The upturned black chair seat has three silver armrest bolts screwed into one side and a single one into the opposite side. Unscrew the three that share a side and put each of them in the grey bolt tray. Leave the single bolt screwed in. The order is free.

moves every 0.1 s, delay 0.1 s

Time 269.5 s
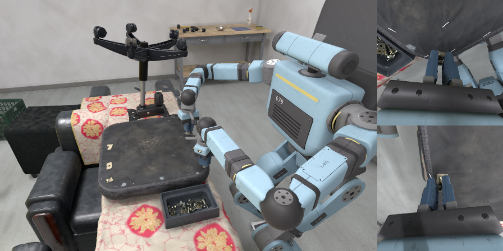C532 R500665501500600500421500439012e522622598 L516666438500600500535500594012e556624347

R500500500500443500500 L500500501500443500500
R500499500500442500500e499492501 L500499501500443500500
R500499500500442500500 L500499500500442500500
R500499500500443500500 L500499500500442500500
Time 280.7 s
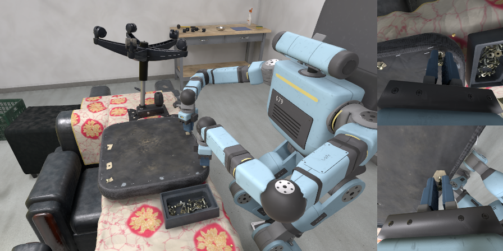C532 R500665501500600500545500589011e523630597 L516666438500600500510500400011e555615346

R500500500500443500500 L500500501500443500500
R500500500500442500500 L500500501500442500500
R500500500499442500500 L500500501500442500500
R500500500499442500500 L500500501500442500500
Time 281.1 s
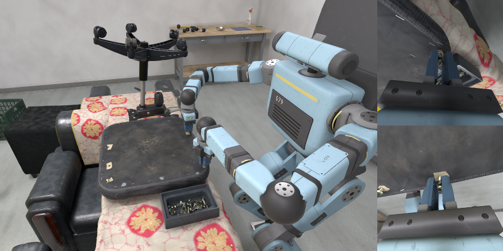C532 R500665501500600500459500591011e523627598 L516666438500600500584500445011e556617346

R500500500500442500500e499492502 L500500501500442500500
R500500500500442500500 L500500501500442500500
R500500501500443500500 L500500501500443500500
R500500501500443500500 L500500501500443500500
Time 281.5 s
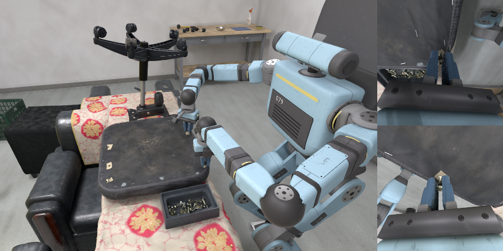C532 R500665501500600500403500525011e522624598 L516666438500600500595500531011e556620347

R500500501500442500500 L500500501500442500500
R500500501500442500500 L500500501500442500500
R500500501500443500500e499492501 L500500501500442500500e501505500
R500500501500443500500 L500500501500442500500
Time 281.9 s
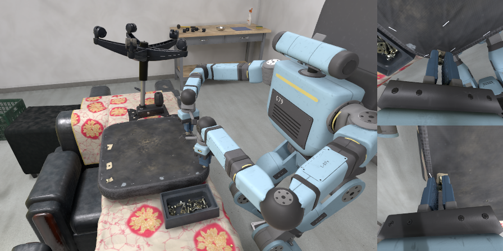C532 R500665501500600500420500440011e522622598 L516666438500600500535500594011e556623347

R500500501500442500500 L500500501500443500500
R500500501500442500500 L499500501500443500500
R500499500501442500500 L499499500500442500500
R500499500501443500500 L500499500500442501500
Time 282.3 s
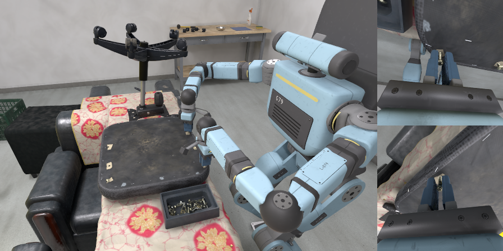C532 R500665501500600500498500400011e522620598 L516666438501600500448500586011e557627347

R500499500500443500500 L500499500500442501500
R500498500500442500500e499492501 L500499500500443500500
R500498500500442500500 L500498500500443500500
R500498500500446500500 L500498500500446500500e501506502
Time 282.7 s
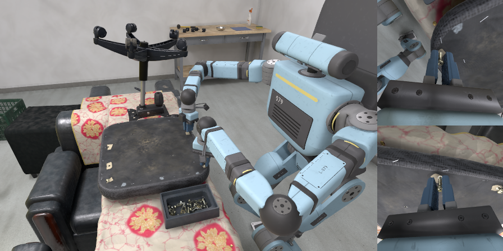C532 R500665501500600500577500436011e521618599 L516666438500600500401500514011e558632348

R500498500500467500500 L500498500500467500500
L500498500500489500500
hold
hold
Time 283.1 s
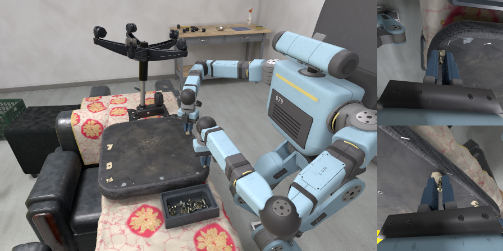C532 R500665501500600500592500460011e521617599 L516666438501600500401501484011e558632348

R500499500500504500510 L500499500500504501510
R500500500500511500500 L500500500500511501500
R500500500500529500500 L500500500500530500500
R500500500500548500500 L500501500500548500500
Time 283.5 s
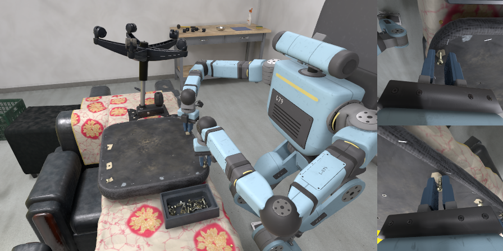C532 R500665501500600500580500440021e521618599 L516666439500600500400500508021e558631348

R500501500500556500500 L500501500500555500500
R500500500500557500500 L500500500500557500500
R500500500500557500500 L500500500500557500500
R500500500500557500500e500502500 L500500500500557500500
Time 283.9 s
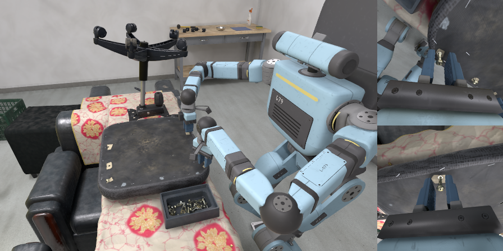C532 R500665501500600500505500400021e522620598 L516666439500600500441500581021e557627347

R500500500500557500500 L500500500500557500500
R500500500500556500500 L500500500500557500500
R500500500500557500500 L501500500500557500500
R500501500500557500500 L501500500500557500500
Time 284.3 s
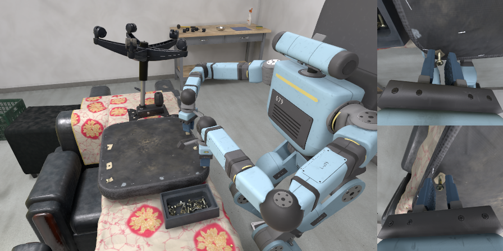C532 R500665501500600500426500433021e522622598 L516666439500600500526500597021e556624347

R500500500500557500500e501504501 L500499500500557500500
R500500500500557500500 L499500500500557500500
R500500500500557500500 L500500499500557500500
R500500500500557500500 L500500500500557500500
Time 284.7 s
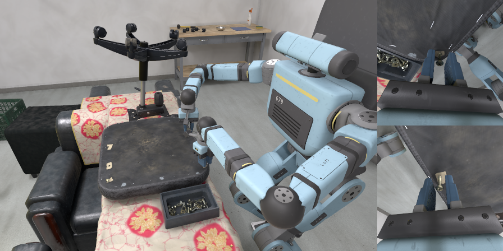C532 R500665501500600500401500514021e522624598 L516666438500600500591500541021e556621347

R500500500500557500500e501503501 L500500500500557500500
R500500500500557500500 L500500500500557500500
R500500500500557500500 L500500500500557500500
R501500499500557500500 L500500500500557500500
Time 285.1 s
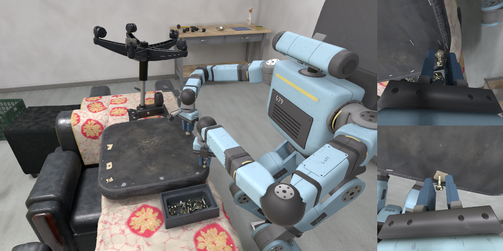C532 R500665501500600500449500586021e523627598 L516666439500600500589500455021e556618346

R501500500500557500500 L500499500500557500500
R500500500500557500500 L500500500500557500500
R500500500500556500500e500503498 L500500500500557500500
R500500500500557500500 L500500500500557500500
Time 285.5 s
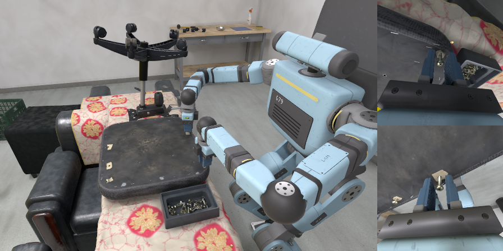C532 R500665501500600500534500594021e523629597 L516666439500600500522500402021e555616346

R500500500500557500500 L500500500500557500500
R500500500500557500500 L500500500499557500500
R500500500500557500500 L500500500499557500500e498492502
R500500500500553500479 L500500500500553500479
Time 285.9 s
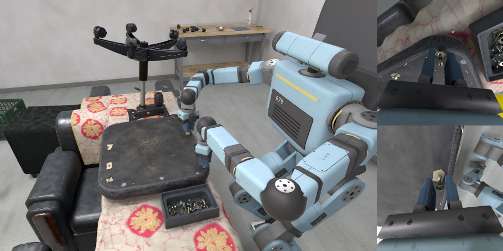C532 R500665501500600500594500533021e524632597 L516666439500600500438500421021e555613347

R500500500500533500500 L500500500500532500500
L500500500500510500500
hold
hold
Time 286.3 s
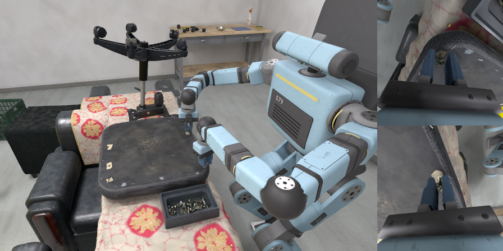C532 R500665501500600500600500505012e524634597 L516666439500600500418500442021e555612347

R500500500500500500500
hold
hold
R500500500500496500500 L500500500500496500500
R500500500500475500500 L500500500500476500500
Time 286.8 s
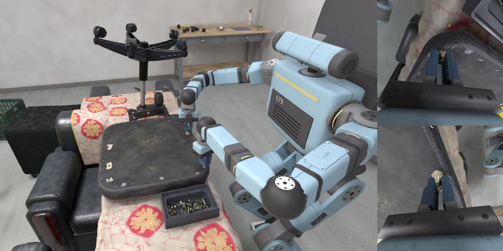C532 R500665501500600500600500506012e524634597 L516666439500600500419500441012e555612347

R500500500500453500500 L500500500500454500500
R500500500500444500500e498490502 L501500500500444500500
R500500500500443500500 L501500500500442500500
R500500500500442500500 L501500500500442500500
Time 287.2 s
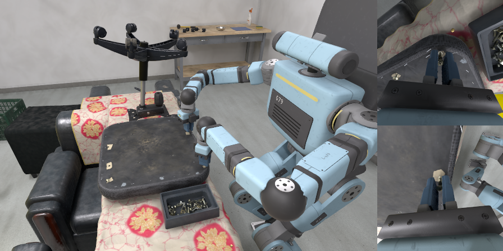C532 R500665501500600500572500569012e523630597 L516666438500600500476500403012e555615346

R500500500500442500500 L501500500500443500500e500501500
R500500500500443501500 L501500501500443500500
R500500500500442501500 L501500501500442500500
R500500500500442500500e499492502 L501500501500442500500
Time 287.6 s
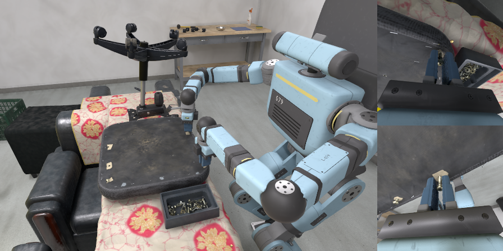C532 R500664501500600500491500600012e523628598 L516666438500600500561500421012e555616346

R500500500500443500500 L501500501501443500500
R500500501500443500500 L500500501501443500500
R500500501500442500500 L500500501500442500500
R500500501500442500500 L500500501500442500500
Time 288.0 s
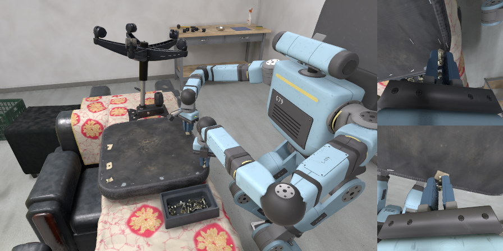C532 R500664501500600500417500555012e522625598 L516666438500600500600500498012e556619346

R500500501500442500500e499492501 L500500501500442500500
R500500500500443500500 L500500501500443500500
R500500500500442500500 L500500501500442500500
R500500500500442500500 L499500501500442500500
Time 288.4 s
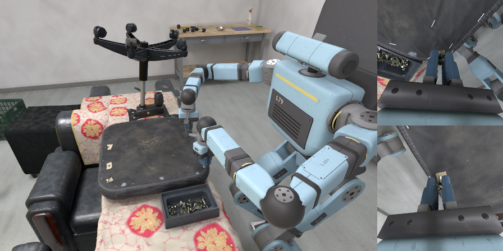C532 R500664501500600500405500470011e522622598 L516666438500600500564500577012e556622347

R500500500500442500500 L499500501500442501500
R500500500500442500500 L499500501500442501500
R500500500500443500500e499493500 L499499501500443500500e500504501
R500499500500443500500 L499499500500443500500
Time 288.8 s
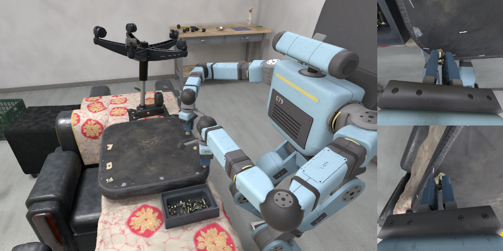C532 R500664501500600500465500406011e522620598 L516666438500600500480500598012e557625347

R500499500500442500500 L499499500500442501500
R500499500500442500500 L499498500500442501500
R500499500500443500500 L499498500500442500500
R500498500500443500500 L500498500500442500500
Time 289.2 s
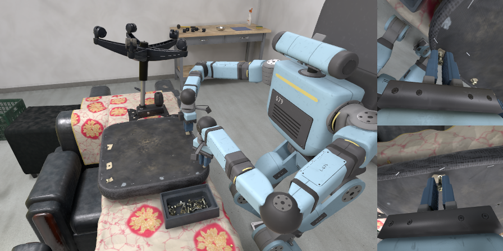C532 R500664501500600500551500414011e522619598 L516666439500600500411500545012e557629348

R500498500500446501500e499492500 L500498500500447500500
R500498500500467501500 L500498500500468500500
R500498500500489500500 L500498500500489500500
hold
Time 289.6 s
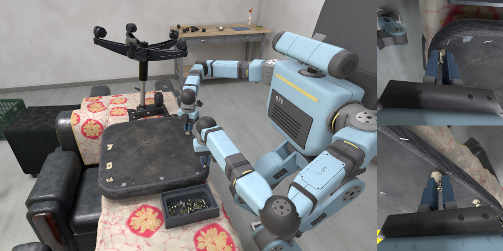C532 R500664501500600500592500460011e521617598 L516666439500600500401500484012e558632348

hold
R500499500500504500510 L500499500500504501510
R500500500500511500500 L500500500500511500500
R500500500500528500500 L500500500500528500500
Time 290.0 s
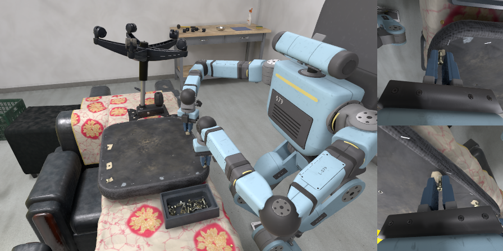C532 R500664501500600500590500456019e521617598 L516666439500600500401500489016e558632348

R500501501500545500500 L500500500500545500500
R500501501500552500500 L500500500500552500500
R500500500500552500500 L500500500500552500500
R501500499500552500500 L501500500500552500500
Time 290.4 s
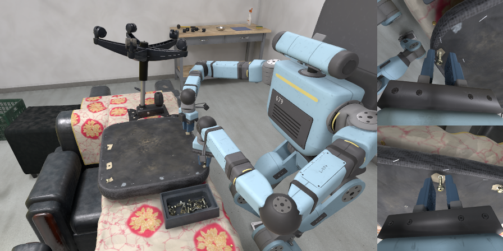C532 R500664501500600500543500410021e522619599 L516665439500600500416500553022e557628348

R500500500500553500500e500502499 L500500500500553500500
R500500500500553500500 L500500500500553500500
R500500500500552500500 L500500500500552500500
R500500500500552500500 L500500500500552500500
